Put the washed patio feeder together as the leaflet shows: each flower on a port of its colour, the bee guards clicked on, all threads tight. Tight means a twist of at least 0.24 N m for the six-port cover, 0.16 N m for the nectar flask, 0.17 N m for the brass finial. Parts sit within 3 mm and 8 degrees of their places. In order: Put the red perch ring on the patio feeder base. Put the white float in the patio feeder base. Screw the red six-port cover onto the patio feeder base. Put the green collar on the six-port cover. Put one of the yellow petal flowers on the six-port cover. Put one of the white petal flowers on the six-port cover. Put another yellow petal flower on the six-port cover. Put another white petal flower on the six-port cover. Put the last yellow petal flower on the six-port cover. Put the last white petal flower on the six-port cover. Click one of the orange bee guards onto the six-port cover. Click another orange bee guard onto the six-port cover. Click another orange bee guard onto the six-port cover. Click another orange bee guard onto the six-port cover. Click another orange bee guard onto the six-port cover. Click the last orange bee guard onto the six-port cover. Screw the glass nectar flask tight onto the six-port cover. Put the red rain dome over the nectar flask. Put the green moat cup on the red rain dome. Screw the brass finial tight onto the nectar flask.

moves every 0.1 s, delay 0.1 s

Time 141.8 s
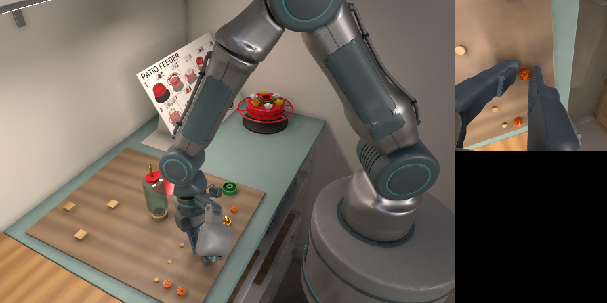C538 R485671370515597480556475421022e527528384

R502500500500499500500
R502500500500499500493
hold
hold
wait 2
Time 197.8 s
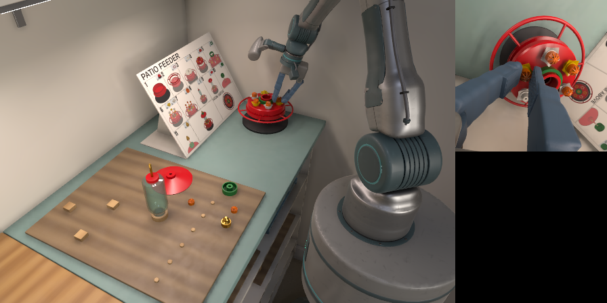C538 R541649517476597506406475523016e573527441

R500512498
R500511498
R500505498
R500499499
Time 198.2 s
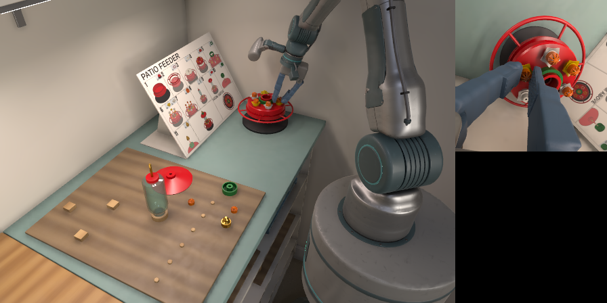C538 R541649517476597506406475524016e573527441

R500496499
R501495499
hold
R501495499
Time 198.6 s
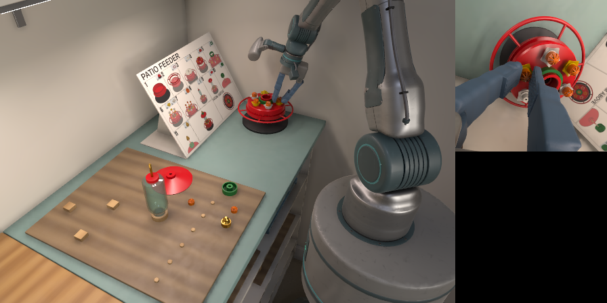C538 R541649517476597505406475524016e573527440

hold
hold
R500496499500500500510
R500496499500500500507
hold
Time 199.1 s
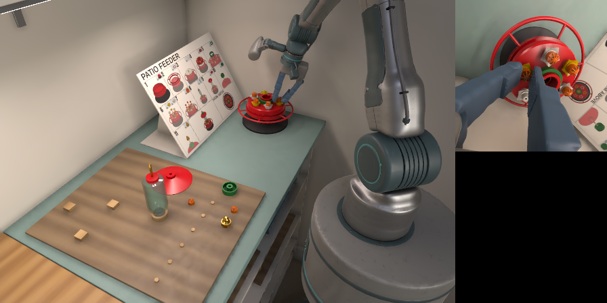C538 R541649517476597505406475524015e573527440

hold
R501498498
R502492498
R501485496
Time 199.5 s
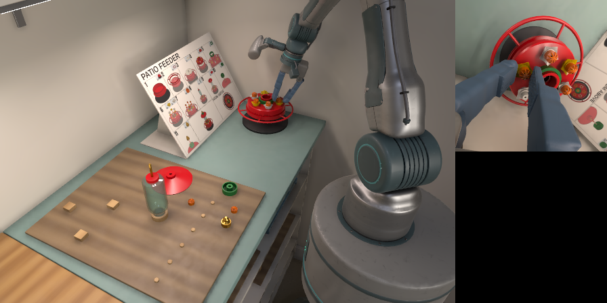C538 R541648517476597505406475524022e573527440

R494484483501501500500
R484490467503502499500
R474497453504503499500
R468503445504503499500
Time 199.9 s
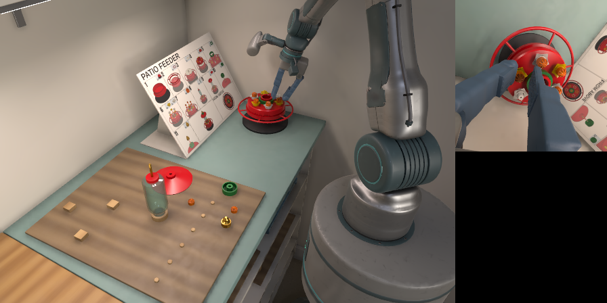C538 R539643511476597507406475525022e573522432

R465507443504503499500
R463509444503503499500
R462510445503503500500
R461510446503502500500
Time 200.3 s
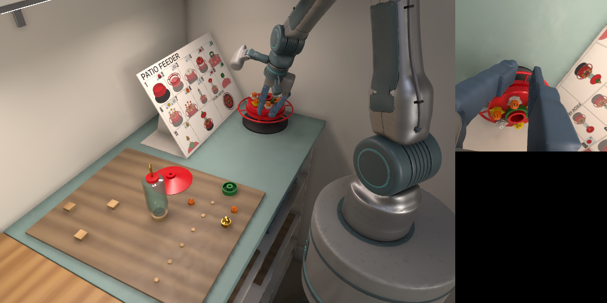C538 R524646488478597514407475528022e569517418

R461510446503502500500
R460511446502502499500
R460511446502502499500
R460511446502502500500
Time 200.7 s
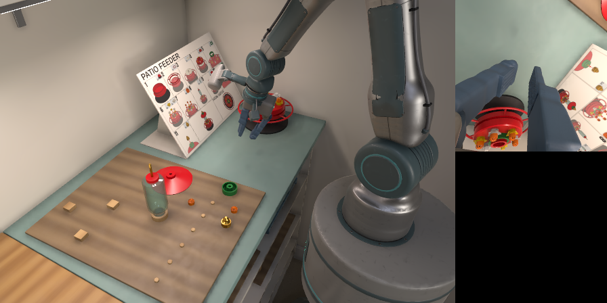C538 R508651465480596520408475530022e563515409

R460511447503502500500
R460511446503502500500
R460511446502503500500
R461512448502503500500
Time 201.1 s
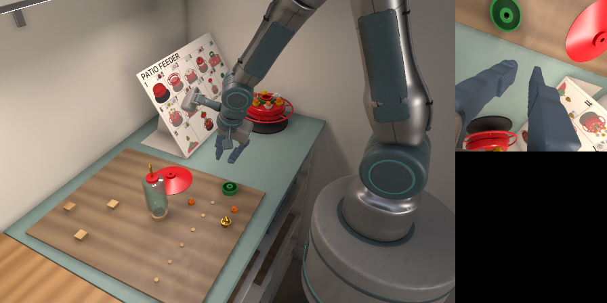C538 R491655443482595525409474532022e553517402

R463511453502502500500
R468510458502501499500
R477509471501501500500
R485508483501501500500
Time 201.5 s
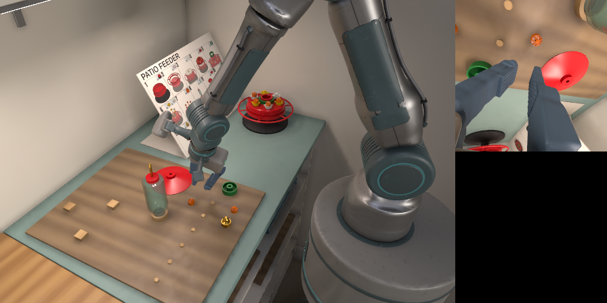C538 R475660422484594529409474534022e540521394

R494505494
R499501499
hold
hold
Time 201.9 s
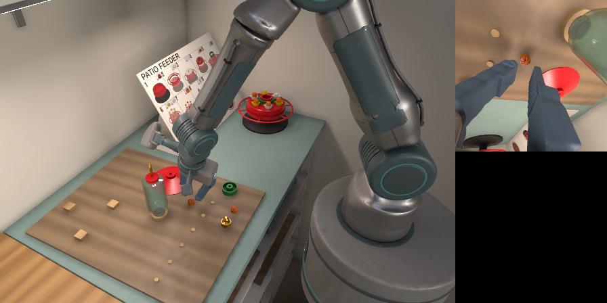C538 R471663417484594530410474534022e535524392

hold
hold
R501499501
R502499502
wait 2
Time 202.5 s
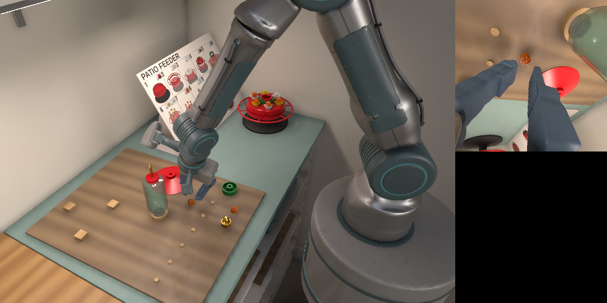C538 R471663418484594530410474534022e535524392

hold
R500507500
R500515500
R499518501
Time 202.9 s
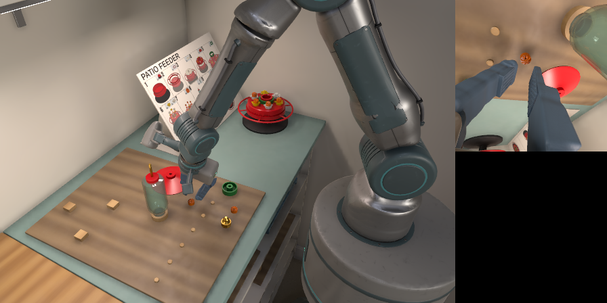C538 R471664418484594530410474534022e535524392

R500515503
R501508503
hold
hold
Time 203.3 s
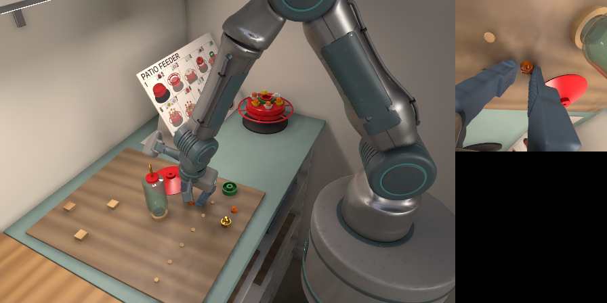C538 R471670419484594530410474534022e529527393

R501500500500500500493
hold
hold
R501499500500500501497
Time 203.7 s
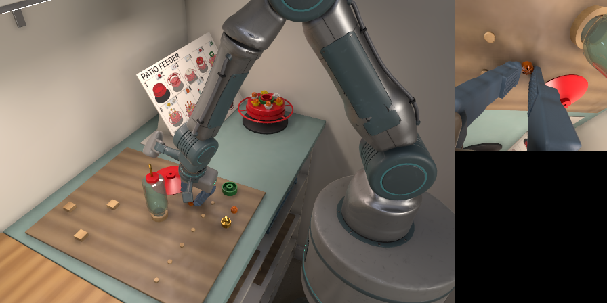C538 R471671419485594529410474534017e529527393

hold
hold
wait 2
R501498501
R502491503
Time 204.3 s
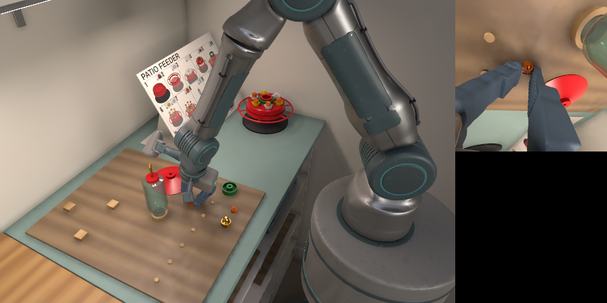C538 R471671419484594529410474535016e529527393

R506483507
R516481521500499500500
R525482536
R531483547499499500500
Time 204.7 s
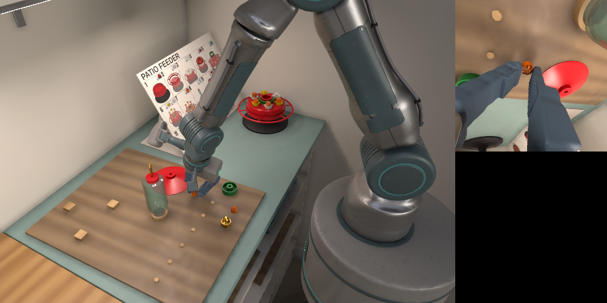C538 R475665425484594529410474534016e535524395

R535482550500499500500
R536481552500498500500
R536481552
R536482552501499500500
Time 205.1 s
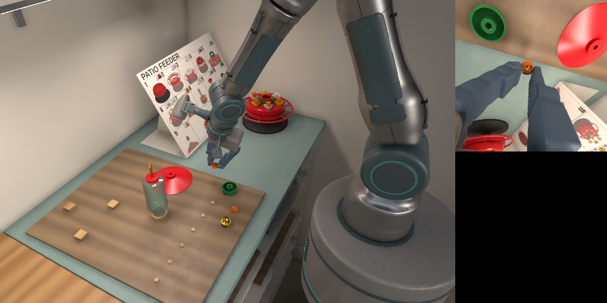C538 R489657446483594528409474532016e548519403

R536482552501499500500
R535481552501498500500
R535480553
R535481553501499500500
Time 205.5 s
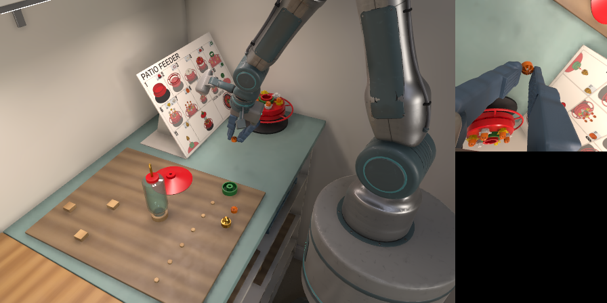C538 R503650468481594528408473529016e559516408

R535481553500499500500
R535483553500498499500
R535486553
R535489554501499500500
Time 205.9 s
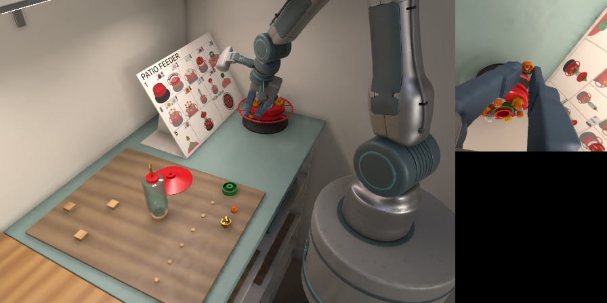C538 R518643491481594527408473527016e566516414

R535491554501499500500
R534495555501498500500
R532499555
R529502550
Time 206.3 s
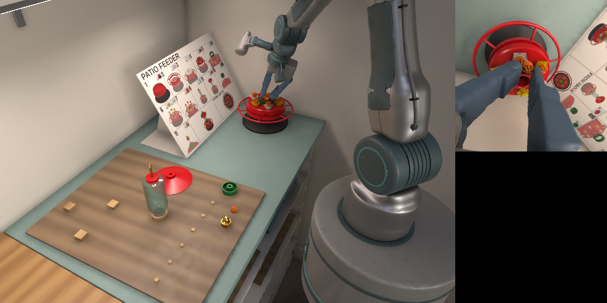C538 R532641514479594527407472525016e570519425

R525503543501499499500
R518505529
R511506518
R505503507
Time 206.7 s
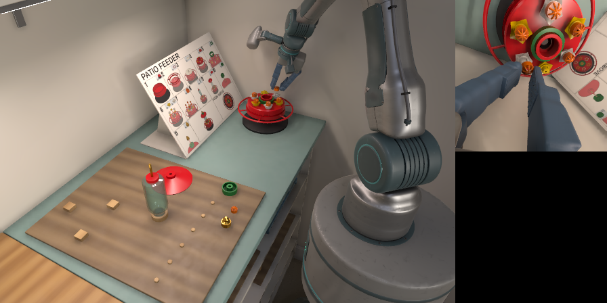C538 R542643531480594527407473524016e573525437

R501500501
hold
hold
hold
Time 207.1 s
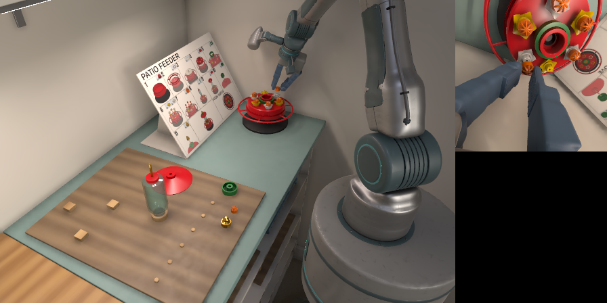C538 R542644532480594527407473524016e573526439

hold
R500498498
R500498497
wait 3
R499502498
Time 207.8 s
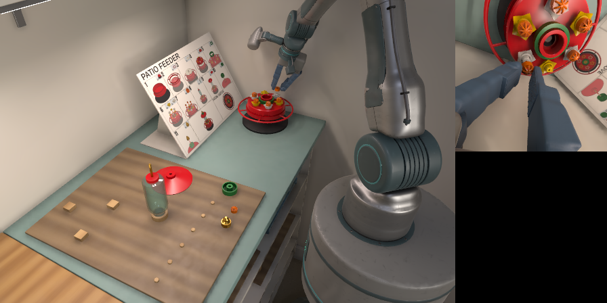C538 R542644532480594527407473524016e573526439

R499506498500500499500
R499507499
R500505499
R500504498
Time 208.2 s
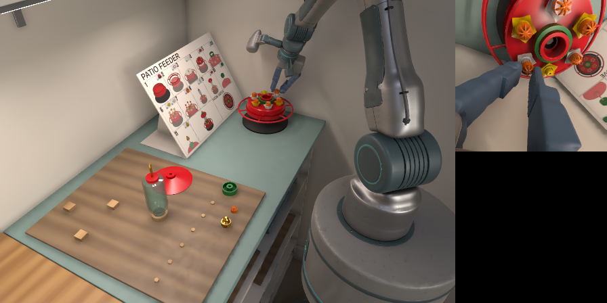C538 R542646532481594527406474524016e572527440

R501504498
R500503498
hold
hold
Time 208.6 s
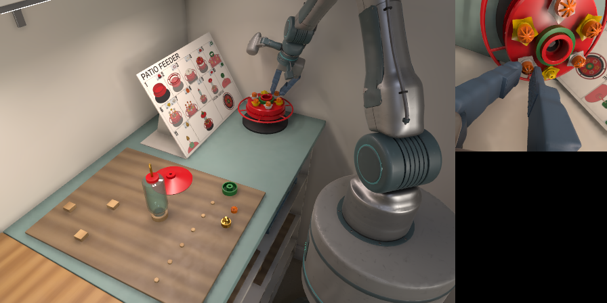C538 R542648531481594527406474524016e572528441

hold
R501503499500500500494
R501508499
R501511499500500500494
R500514498
R500514498
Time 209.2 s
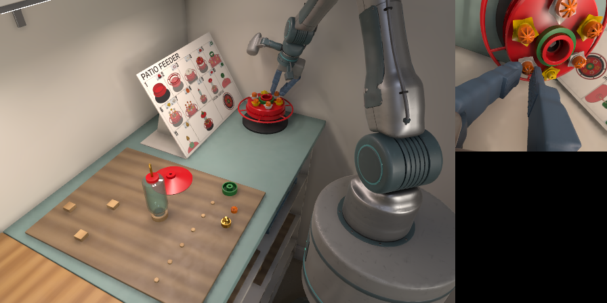C538 R542648531480594527407474524016e572528442

R500513498
R500507498
R500500498
R500497498
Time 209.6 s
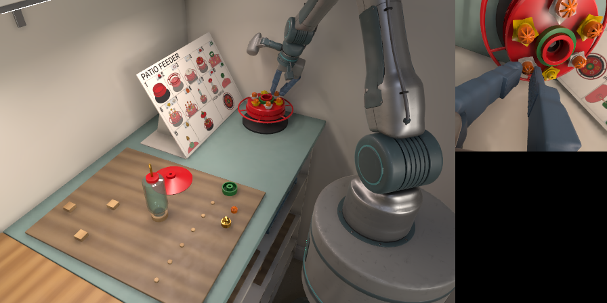C538 R542648531481594527406474524016e572528442

R500495498
hold
hold
R500495499500500500510
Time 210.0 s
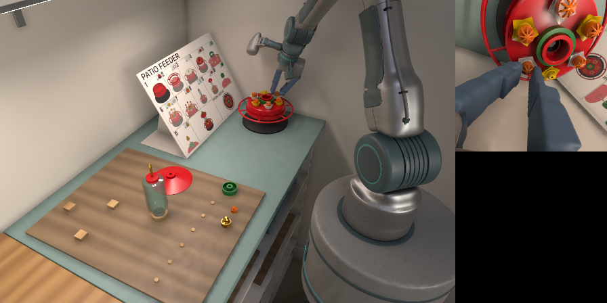C538 R542648531481594527406474524015e572528441

R500496499500500500507
hold
R501499498
R501496497
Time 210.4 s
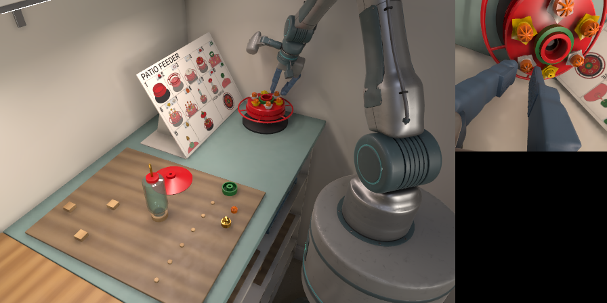C538 R542647531481594527406474524022e572527441

R501489496
R500484488499496500500
R498484476497489501500
R494489460495479501500
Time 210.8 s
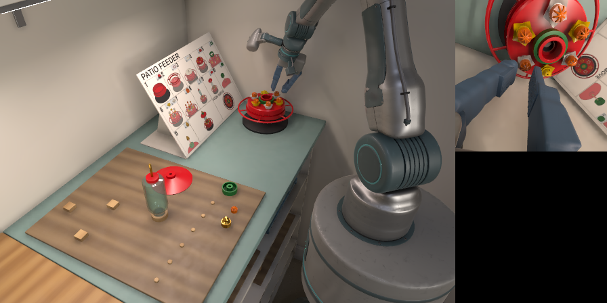C538 R541643528480595525405474520022e573526438

R490495444492469501500
R486502434490465500500
R484505432491467500500
R482507433492470499500
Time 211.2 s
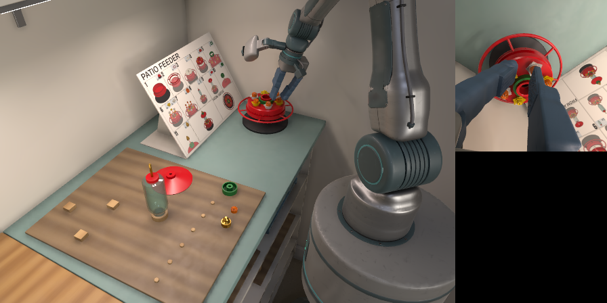C538 R537642505473596505405474482022e574521431

R481509433492473498500
R480510435493476497500
R479511436494478497500
R478511436494480498500
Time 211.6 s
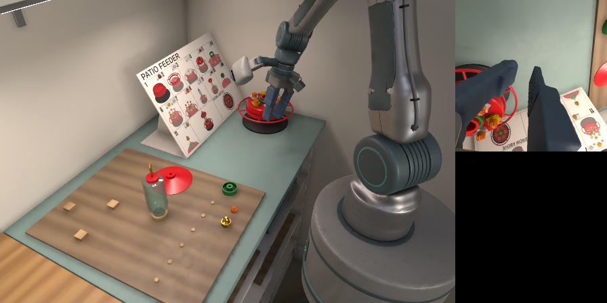C538 R529647479478597487417474450022e570519424

R477511437495481498500
R477512437495481497500
R477512437496481496500
R478512438496481497500
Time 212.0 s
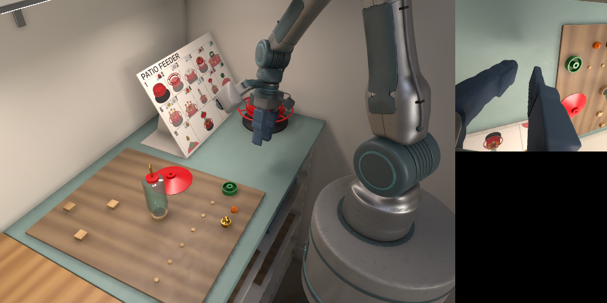C538 R519652453488596476433474431022e564518418

R478512439496481497500
R478512439496482496500
R477512439497482496500
R479511442497482497500
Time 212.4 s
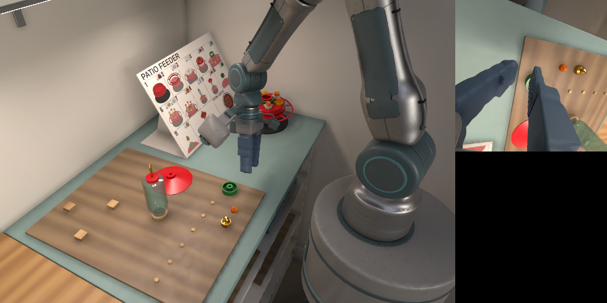C538 R510657427501595470452475416022e555519412

R481510447498484497500
R486510459498488498500
R491509472498492499500
R496507485
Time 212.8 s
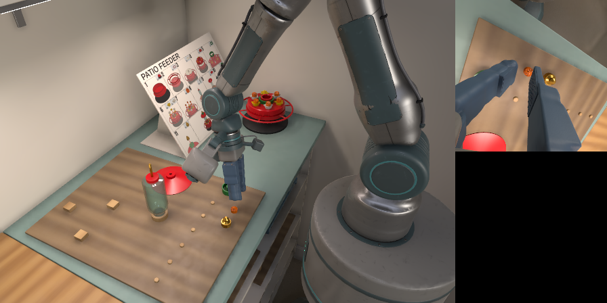C538 R503662407512595470469475408022e544521405

R499503494499499500500
hold
hold
hold
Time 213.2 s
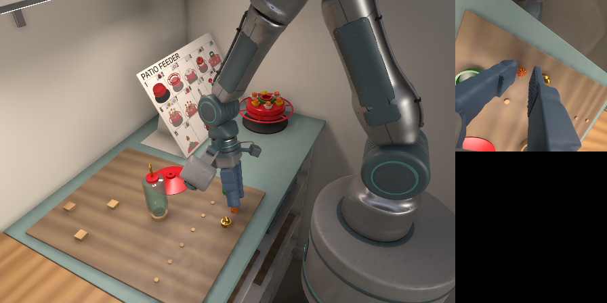C538 R502663405513594469471474408022e541522405

hold
hold
R501499501
hold
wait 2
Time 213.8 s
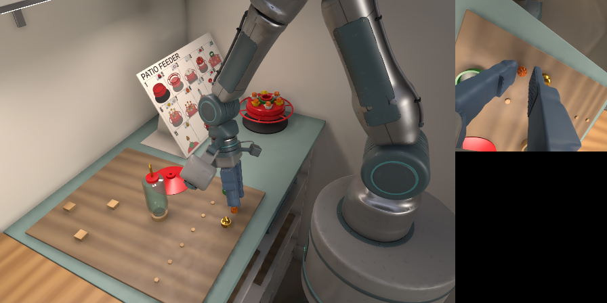C538 R502663405513594469471474408022e541522405

R503507498
R505514497
R505517497
R504514497
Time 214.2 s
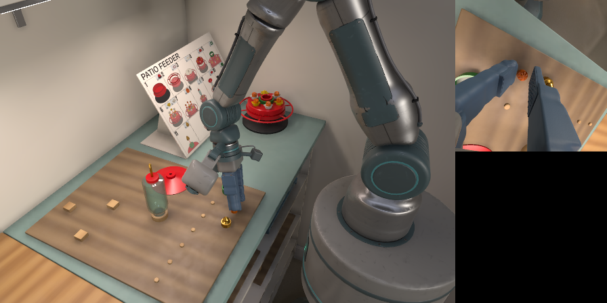C538 R503667405513594469471474408022e539524406

R503508498
hold
hold
R501500499500500500493
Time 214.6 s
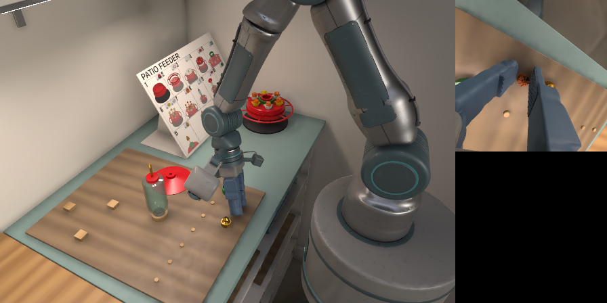C538 R503670404513594469471474408022e536525407

hold
hold
hold
R501500500500500500497
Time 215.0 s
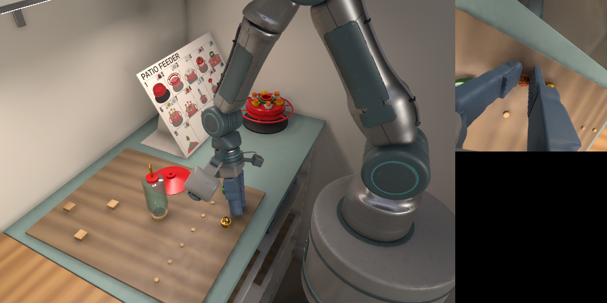C538 R503671404513594469471474408016e536525406

hold
R501498500
R501489500500500500496
R502480503500498500509
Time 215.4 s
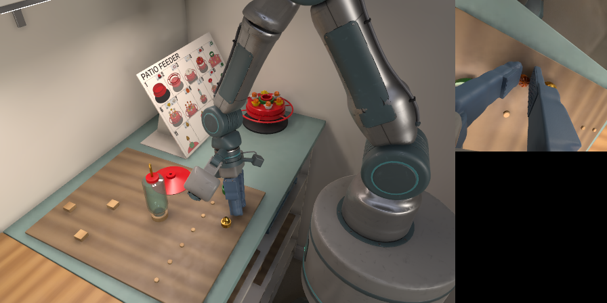C538 R504670404513594469471474408016e536525407

R506475519500491500500
R511476538499483500500
R515480554499477500500
R517484562500474499500
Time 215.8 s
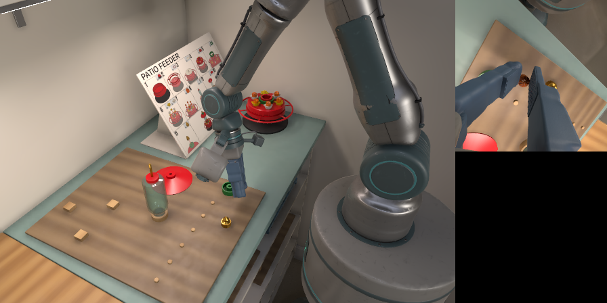C538 R506661415517594471487473405016e543522407

R518485566501472499500
R518486566501471499500
R518486566501471499500
R518486566501471499500
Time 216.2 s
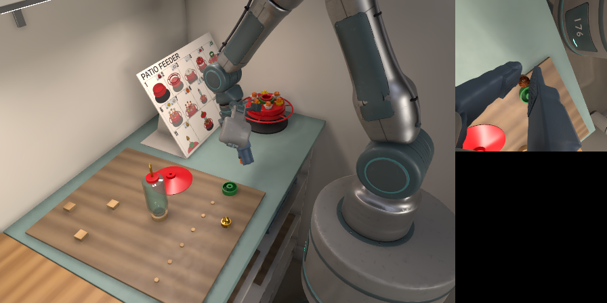C538 R513655442527594479525473407016e546523415

R518486567501471499500
R518486567501471499500
R517486566501471500500
R516486566501471500500
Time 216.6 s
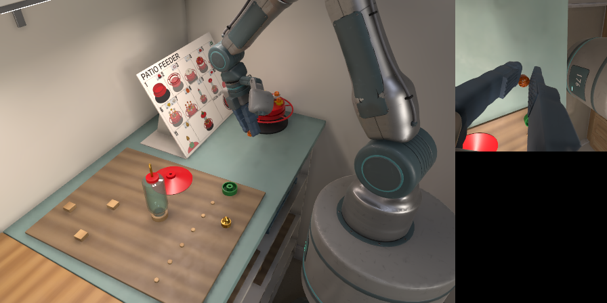C538 R520649470533594492560473425016e548525423

R516486566501471499500
R516486567501471499500
R516486566501471500500
R516486566501471500500
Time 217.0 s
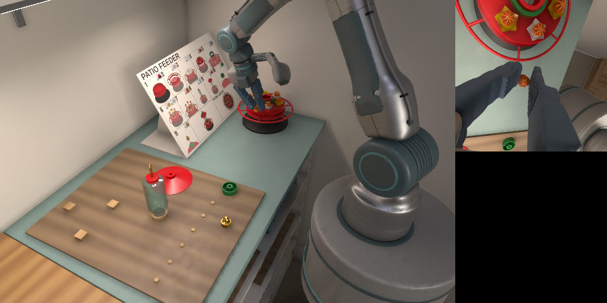C538 R527643498533594505585472456016e551527431

R515486566502471500500
R515487565502471499500
R513493559501473499500
R511502550501478500500
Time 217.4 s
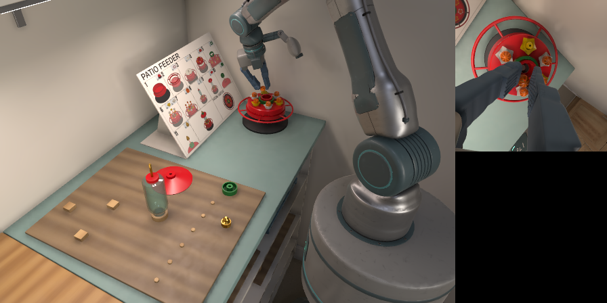C538 R533638525529594518596472494016e555531439

R507511531502486500500
R503515512502494500500
R500511500501498500500
hold
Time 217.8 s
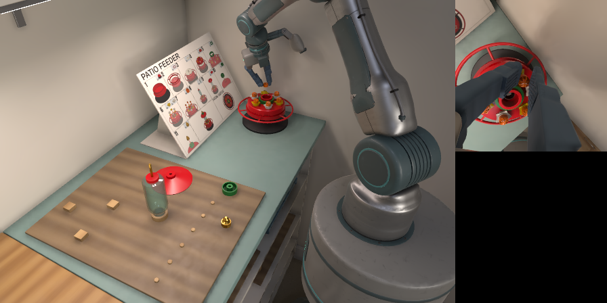C538 R535643537525594523595472510016e556536446

R500499499
hold
hold
hold
R500498498
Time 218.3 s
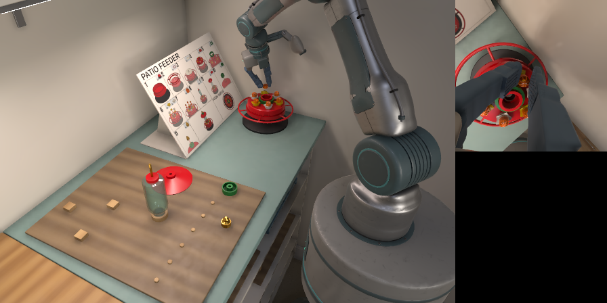C538 R535644537525594523595472510016e556536447

hold
R500498498
R500498498
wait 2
R499503498
R498507498
R499508498501500501500
